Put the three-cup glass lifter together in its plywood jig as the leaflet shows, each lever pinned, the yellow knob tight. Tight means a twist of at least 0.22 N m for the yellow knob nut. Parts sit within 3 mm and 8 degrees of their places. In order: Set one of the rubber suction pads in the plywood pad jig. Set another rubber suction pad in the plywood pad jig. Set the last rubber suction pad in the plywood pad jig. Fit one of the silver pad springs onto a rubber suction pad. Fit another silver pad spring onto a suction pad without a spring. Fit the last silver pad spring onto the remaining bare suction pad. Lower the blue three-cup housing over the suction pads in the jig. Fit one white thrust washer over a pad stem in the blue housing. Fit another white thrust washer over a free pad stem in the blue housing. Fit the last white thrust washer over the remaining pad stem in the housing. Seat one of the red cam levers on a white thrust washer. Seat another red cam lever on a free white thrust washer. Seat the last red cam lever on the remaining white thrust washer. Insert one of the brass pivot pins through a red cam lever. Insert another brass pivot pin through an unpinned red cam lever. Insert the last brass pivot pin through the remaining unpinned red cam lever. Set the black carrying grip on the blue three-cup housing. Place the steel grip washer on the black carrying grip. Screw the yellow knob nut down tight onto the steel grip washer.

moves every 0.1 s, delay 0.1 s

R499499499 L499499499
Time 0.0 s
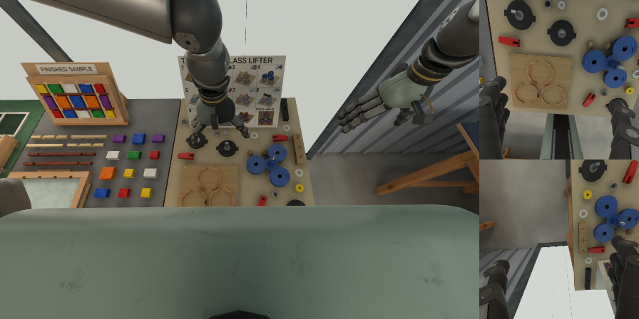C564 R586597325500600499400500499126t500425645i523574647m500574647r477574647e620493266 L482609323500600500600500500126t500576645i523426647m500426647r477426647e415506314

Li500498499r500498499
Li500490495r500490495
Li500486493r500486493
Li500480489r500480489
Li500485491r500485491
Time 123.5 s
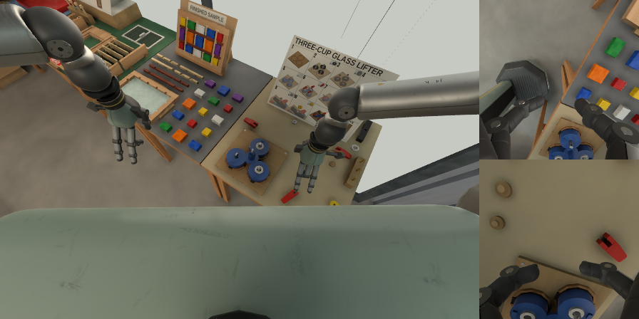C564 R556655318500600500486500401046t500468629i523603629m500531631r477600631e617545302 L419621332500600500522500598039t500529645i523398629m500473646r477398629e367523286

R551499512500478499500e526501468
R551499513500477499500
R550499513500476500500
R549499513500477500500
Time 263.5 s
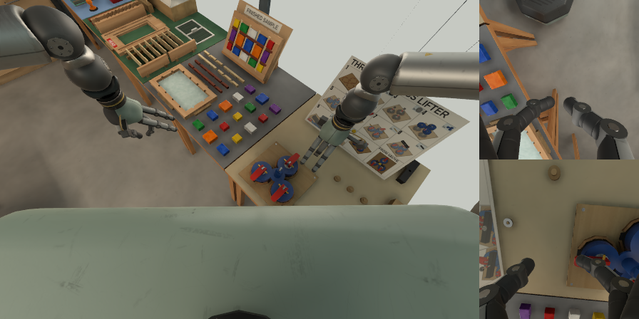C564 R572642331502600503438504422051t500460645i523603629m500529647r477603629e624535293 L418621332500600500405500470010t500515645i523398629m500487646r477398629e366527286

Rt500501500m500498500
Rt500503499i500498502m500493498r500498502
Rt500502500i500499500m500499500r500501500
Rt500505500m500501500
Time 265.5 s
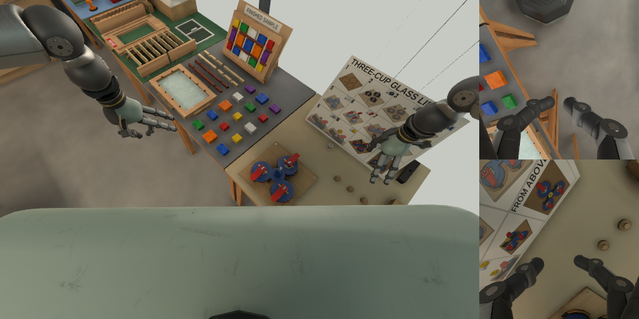C564 R618647324500600504490504401038t500471645i523603629m500527647r477602630e640544258 L418621332500600500405500470010t500515645i523398629m500487646r477398629e366527286

R548507475500473503500
R549507476500473503500
R549507476500473503500
R548507476499473503500
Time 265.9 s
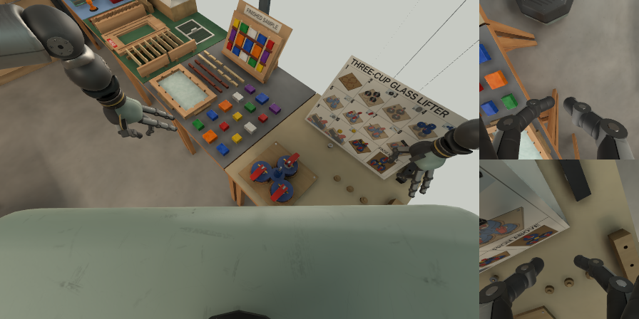C564 R643651312492600503535505406038t500471645i523603629m500527647r477601630e642547245 L418621332500600500405500470010t500515645i523398629m500487646r477398629e366527286

R547507476499473503500
R547507476499473503500
R548507476499473503500
R544506483499477502500
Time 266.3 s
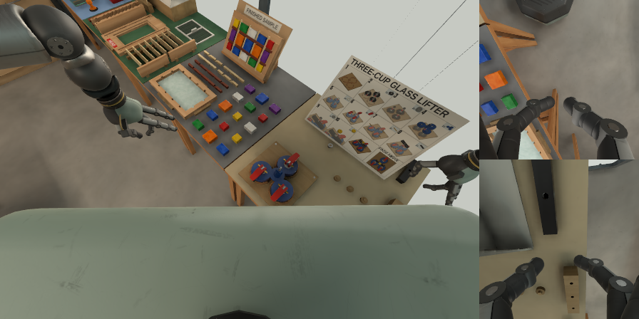C564 R665655301487599497569507428038t500471645i523603629m500527647r477601630e642548247 L418621332500600500405500470010t500515645i523398629m500487646r477398629e366527286

R539507491500481501500
R529506504503489500500
R507503526507506499500
R489502540509518498500
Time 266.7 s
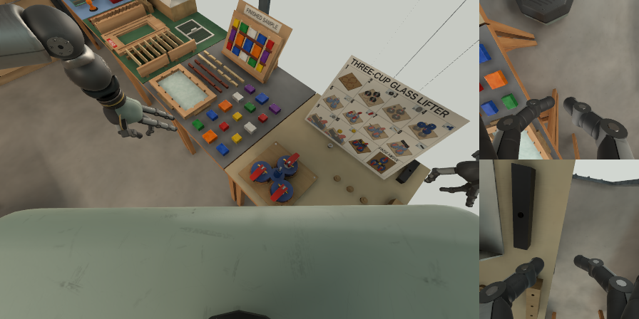C564 R679658300486599496582510444038t500471645i523603629m500527647r477601630e639549259 L418621332500600500405500470010t500515645i523398629m500487646r477398629e366527286

R483503542509521497500
R486507532507516497500
R491514518504509498500
R496515506501504499500
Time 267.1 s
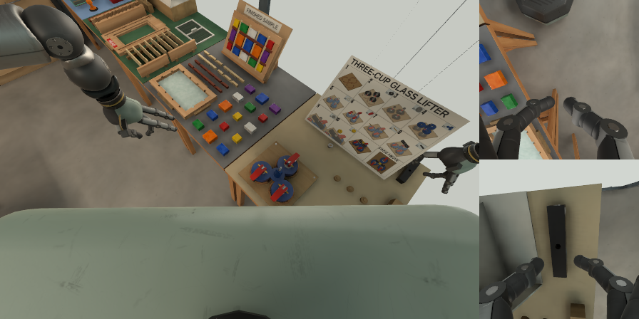C564 R674661316489599510567514427038t500471645i523603629m500527647r477601630e640550260 L418621332500600500405500470010t500515645i523398629m500487646r477398629e366527286

R499508501501501500500
hold
hold
hold
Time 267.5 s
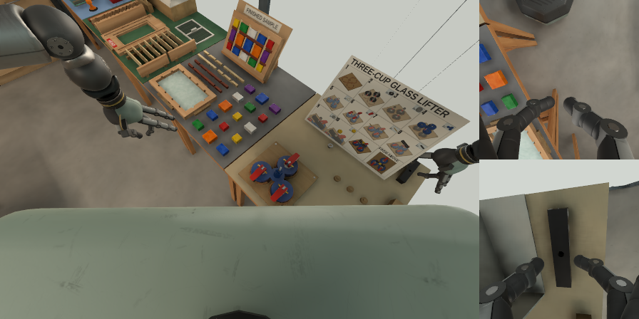C564 R673665318490599511564515425038t500471645i523603629m500527647r477601630e639551261 L418621332500600500405500470010t500515645i523398629m500487646r477398629e366527286

hold
R498499500
R498499501
R498498500
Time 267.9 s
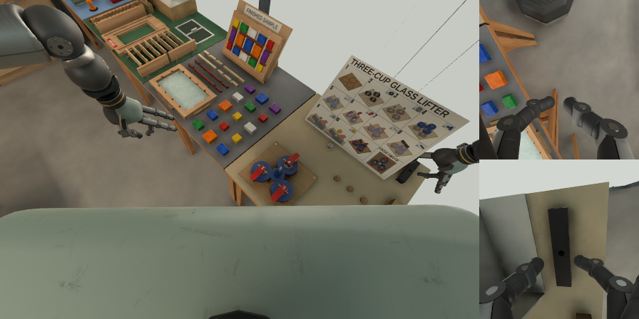C564 R673665318490599512564515425038t500471645i523603629m500527647r477601630e639551261 L418621332500600500405500470010t500515645i523398629m500487646r477398629e366527286

R498498499
hold
hold
R500507498
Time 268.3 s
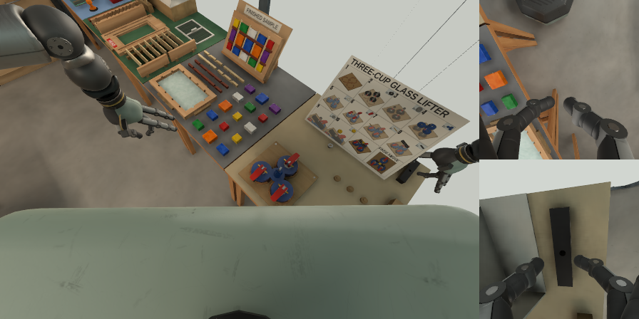C564 R673665318490599512565515425038t500471645i523603629m500527647r477601630e639551261 L418621332500600500405500470010t500515645i523398629m500487646r477398629e366527286

R501514498
R500515499
R499512499t500501500m500498500
R500506498t500505500m500495500
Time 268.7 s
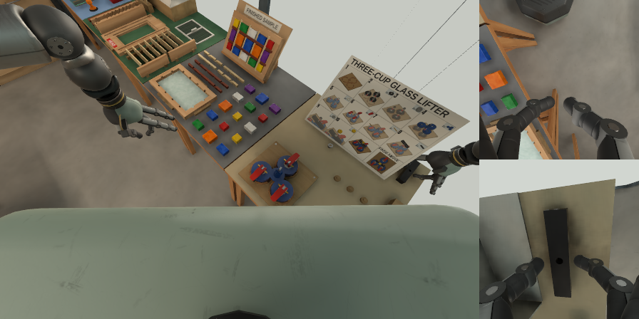C564 R673671318490599511565515425038t500471645i523603629m500527647r477601630e638553263 L418621332500600500405500470010t500515645i523398629m500487646r477398629e366527286

R499501498t500508500m500495500
Rt500504500m500495500
Rt500504500m500495500
Rt500504500m500495500
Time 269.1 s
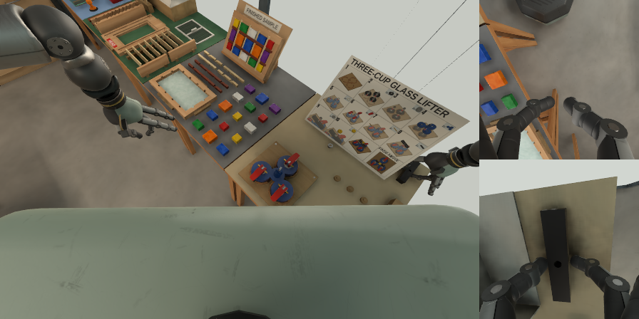C564 R673672318490599511565515425027t500477645i523603629m500521647r477601630e638554264 L418621332500600500405500470010t500515645i523398629m500487646r477398629e366527286

Rt500504500
Rt500504499i500499501m500493498r500501499
Rt500512496i500495504m500480492r500498501
Rt500519491i500494505m500469484r500495504
Rt500521491i500494505m500468483r500493506
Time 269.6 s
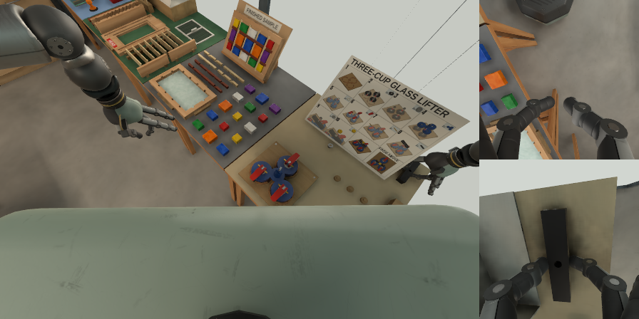C564 R674672318490599511565515425022t500479645i523601630m500518647r477600631e638554264 L418621332500600500405500470010t500515645i523398629m500487646r477398629e366527286

Ri500494505m500468483r500494504
R499497499t500521491i500494505m500467482r500496503
R499493499i500493505r500497502
R499488498500502499500i500493504r500495503
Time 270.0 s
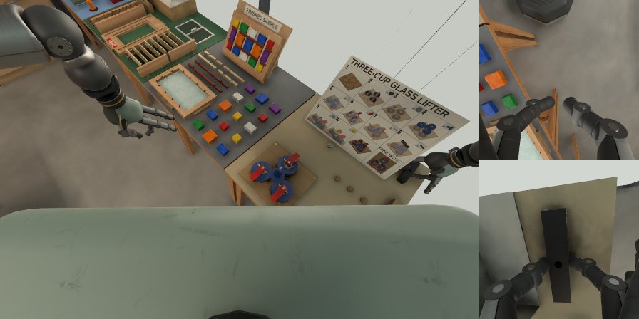C564 R673672318490599511565515425020t500480644i523594636m500518646r477591638e638554264 L418621332500600500405500470010t500515645i523398629m500487646r477398629e366527286

R497488494499509498500i500493504r500497502
R495490489497517497500i500493504r500497502
R493491483496524497500i500493504r500497502
R492491482496528497500i500494503r500498501
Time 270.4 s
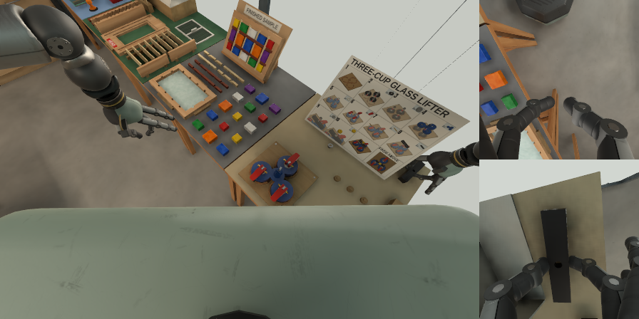C564 R673668315494599510554512417020t500480644i523586641m500518646r477588641e640551258 L418621332500600500405500470010t500515645i523398629m500487646r477398629e366527286

R492491481495530497500
R491490481494531497500i500497501
R491490481493531498500i500497501r500499501
R492491481493530499500
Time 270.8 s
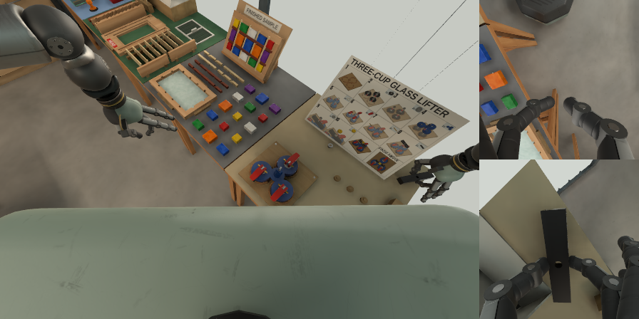C564 R669664308502600504512504401020t500480644i523580644m500518646r477585642e641549250 L418621332500600500405500470010t500515645i523398629m500487646r477398629e366527286

R490491481493531499500
R486490482493531500500r500503498
R473488491495524501500
R459486499497517501500
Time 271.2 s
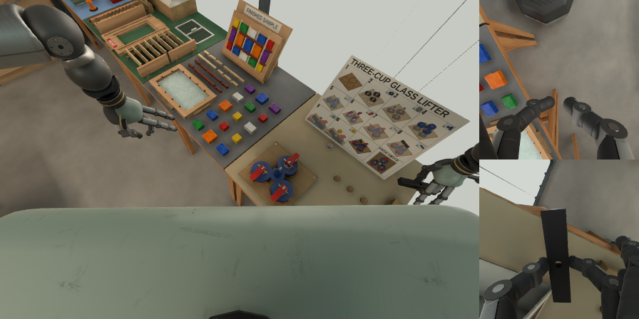C564 R665661300503600492466494406020t500480644i523577645m500518646r477585642e642548247 L418621332500600500405500470010t500515645i523398629m500487646r477398629e366527286

R453486506498510501500
R450487510499505501500
R450489512
R449489513500501501500
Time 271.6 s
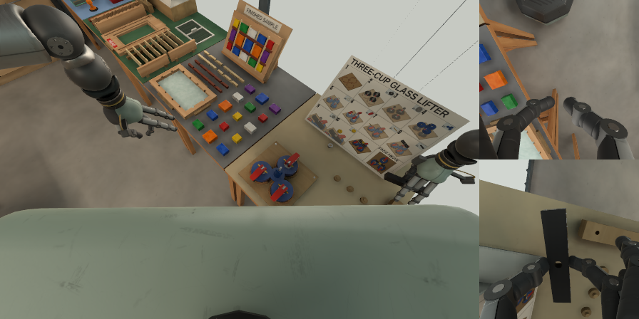C564 R646655302500599489450491414020t500480644i523577645m500518646r477586642e642547246 L418621332500600500405500470010t500515645i523398629m500487646r477398629e366527286

R450488513501501502500
R451488512e499498518
R451488512e497497523
R450488514501500501500e495497527 Le501499501
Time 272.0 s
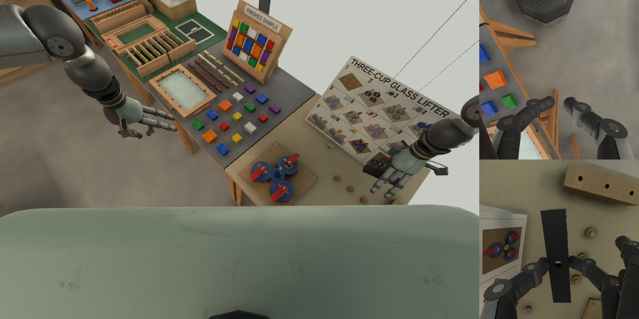C564 R625651308498599490449491414020t500480644i523577645m500518646r477586642e641547251 L418621332500600500405500470010t500515645i523398629m500487646r477398629e366527286

R453489516502498501500
R454487521503495500500
R459487522504492499500
R463487525506490499500
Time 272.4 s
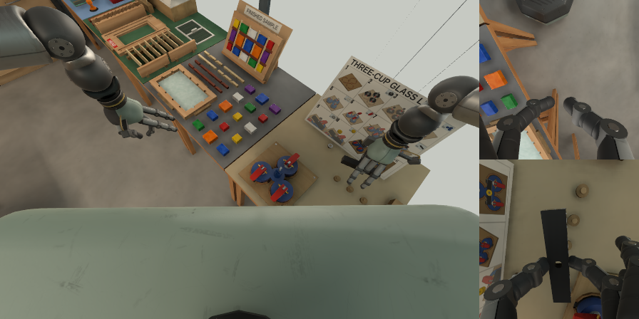C564 R604647316498600493452493412020t500480644i523577645m500518646r477586642e639546263 L418622332500600500405500470010t500515645i523398629m500487646r477398629e366527286

R473490520505491499500
R481493513503494500500e493496519
R491497505502497500500e497496510
hold
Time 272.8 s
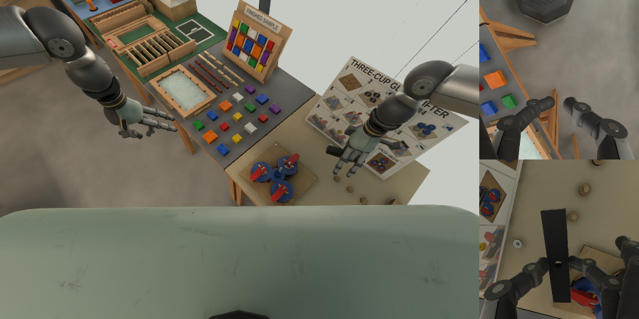C564 R592643324500600499463499407020t500480644i523577645m500518646r477586642e636545273 L418622332500600500405500470010t500515645i523398629m500487646r477398629e366527286

hold
hold
hold
hold
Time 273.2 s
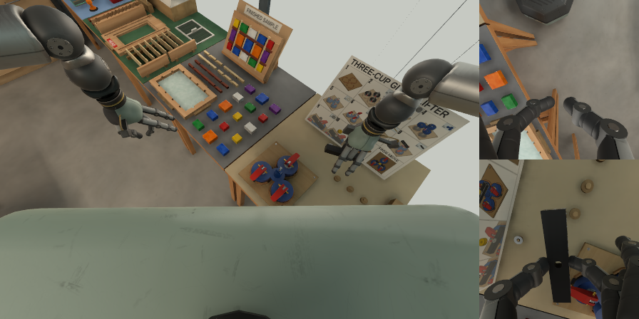C564 R591642325500600500464500407020t500480644i523577645m500518646r477586642e635544274 L418621332500600500405500470010t500515645i523398629m500487646r477398629e366527286

R500499499
R501500499
hold
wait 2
B498499495
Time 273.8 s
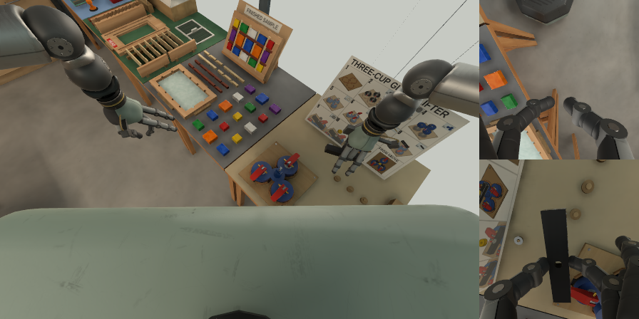C564 R591642325500600500464500407020t500480644i523577645m500518646r477586642e635545274 L418621332500600500405500470010t500515645i523398629m500487646r477398629e366527286

B492498482
B483497464
B477496449
B475495444
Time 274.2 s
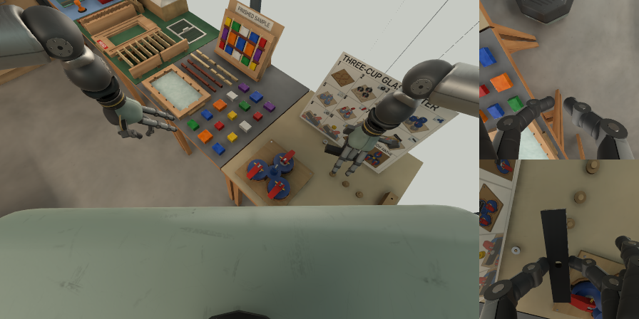C564 R592642324500600499464500407020t500480644i523577645m500518646r477586642e637544271 L419622331500600499405500470010t500515645i523398629m500487646r477398629e367527284

B475495446
B480496457
B489498474
hold
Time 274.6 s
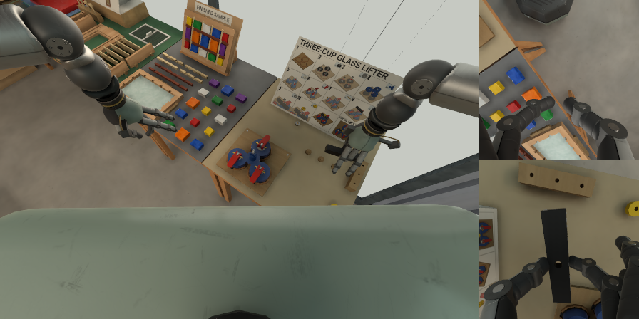C564 R591642326500600500464500407020t500480644i523577645m500518646r477586642e634545275 L418621332500600500405500470010t500515645i523398629m500487646r477398629e365527287

hold
hold
hold
hold
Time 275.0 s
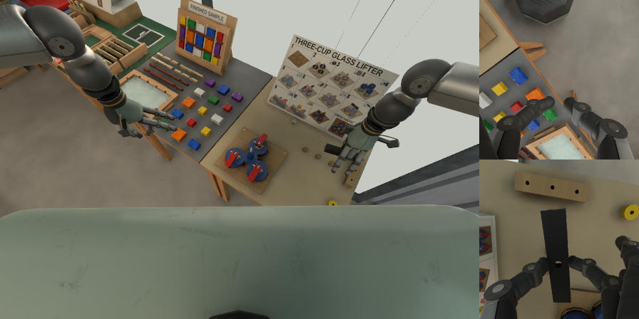C564 R591643325500600500464500407020t500480644i523577645m500518646r477586642e636545273 L418622332500600499405500470010t500515645i523398629m500487646r477398629e367527285

hold
hold
hold
hold
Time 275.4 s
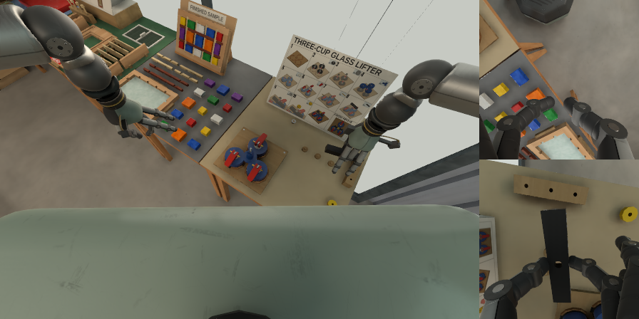C564 R591642325500600500464500407020t500480644i523577645m500518646r477587642e635545274 L418621332500600500405500470010t500515645i523398629m500487646r477398629e366527286

hold
R490498499501501500500
R478497500501502500500
R465497501502503499500
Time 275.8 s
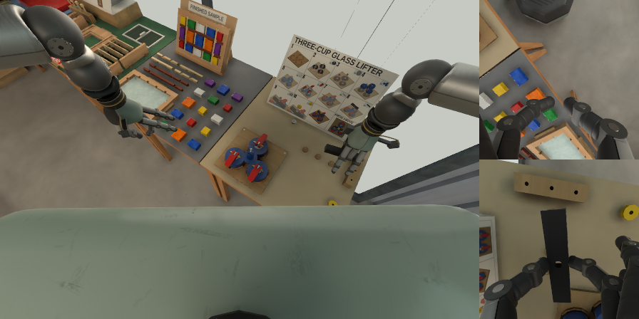C564 R590642325500600500464500407020t500480644i523577645m500518646r477587642e635545274 L418621332500600500405500470010t500515645i523398629m500487646r477398629e366527286

R456497503502503499500
R450496504502504499500e476494540 Le501501502
R448496504503504499500e469487544
R448496504503504499500e464483545
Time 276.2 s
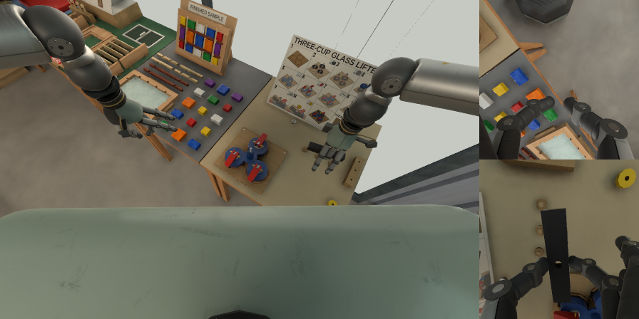C564 R572642327501600503459503409020t500480644i523577645m500518646r477587642e628544288 L418621332500600500405500470010t500515645i523398629m500487646r477398629e366527286

R448496502503504499500e459487544
R449495502503504499500e455490541
R448496502502504499500e450489539
R449496503502504499500e449490534
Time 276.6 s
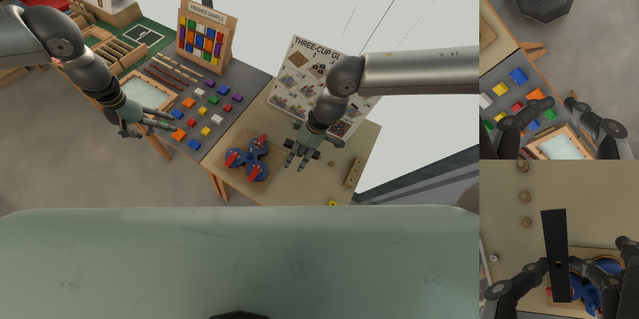C564 R550640329504600507454508412020t500480644i523577645m500518646r477587642e611538307 L418621332500600500405500470010t500515645i523398629m500487646r477398629e366527286

R449495504502504499500e445492530
R449496503502504499500e442487526
R449496503503504500500e442488520
R452496502503504500500e446495515
